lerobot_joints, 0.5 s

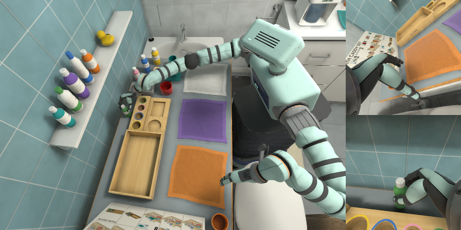R joints 93 30 -42 44 56 -57 98, 850 -104 865, 38 57 -73, 83 -55 0, 28, tips 13 17 104, 18 57 105, 3 58 105. L joints -11 86 61 133 119 -102 70, 415 377 943, 0 0 -100, -100 0 0, 81, tips 13 10 103, 18 -89 104, 3 -89 105. Torso joints 100. Base. Camera 588 478 1693, 1 -50 -86, -98 18 -11
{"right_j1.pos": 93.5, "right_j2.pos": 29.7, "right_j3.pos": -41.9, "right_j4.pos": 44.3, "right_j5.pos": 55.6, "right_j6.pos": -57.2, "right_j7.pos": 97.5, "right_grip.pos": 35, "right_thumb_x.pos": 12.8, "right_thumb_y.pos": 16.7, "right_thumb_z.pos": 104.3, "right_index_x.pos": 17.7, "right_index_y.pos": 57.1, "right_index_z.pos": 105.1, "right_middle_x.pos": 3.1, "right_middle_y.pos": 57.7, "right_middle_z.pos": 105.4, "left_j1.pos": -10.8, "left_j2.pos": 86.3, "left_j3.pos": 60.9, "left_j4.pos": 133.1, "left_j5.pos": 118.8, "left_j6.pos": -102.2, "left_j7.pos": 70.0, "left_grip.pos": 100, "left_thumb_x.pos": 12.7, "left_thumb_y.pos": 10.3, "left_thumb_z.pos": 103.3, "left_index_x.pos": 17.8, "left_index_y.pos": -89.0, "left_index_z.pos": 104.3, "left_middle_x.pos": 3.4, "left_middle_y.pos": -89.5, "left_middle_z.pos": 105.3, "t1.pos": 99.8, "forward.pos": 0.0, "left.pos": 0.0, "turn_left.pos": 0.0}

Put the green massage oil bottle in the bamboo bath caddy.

{"right_j1.pos": 95.8, "right_j2.pos": 31.5, "right_j3.pos": -39.9, "right_j4.pos": 46.9, "right_j5.pos": 58.2, "right_j6.pos": -63.0, "right_j7.pos": 98.4, "right_grip.pos": 16, "right_thumb_x.pos": 13.0, "right_thumb_y.pos": 26.6, "right_thumb_z.pos": 102.4, "right_index_x.pos": 17.5, "right_index_y.pos": 51.5, "right_index_z.pos": 103.9, "right_middle_x.pos": 3.5, "right_middle_y.pos": 52.5, "right_middle_z.pos": 103.3, "left_j1.pos": -10.8, "left_j2.pos": 86.3, "left_j3.pos": 60.9, "left_j4.pos": 133.1, "left_j5.pos": 118.9, "left_j6.pos": -102.2, "left_j7.pos": 70.1, "left_grip.pos": 100, "left_thumb_x.pos": 12.7, "left_thumb_y.pos": 10.3, "left_thumb_z.pos": 103.3, "left_index_x.pos": 17.8, "left_index_y.pos": -89.0, "left_index_z.pos": 104.3, "left_middle_x.pos": 3.4, "left_middle_y.pos": -89.5, "left_middle_z.pos": 105.3, "t1.pos": 99.9, "forward.pos": -0.1, "left.pos": 0.0, "turn_left.pos": 0.0}
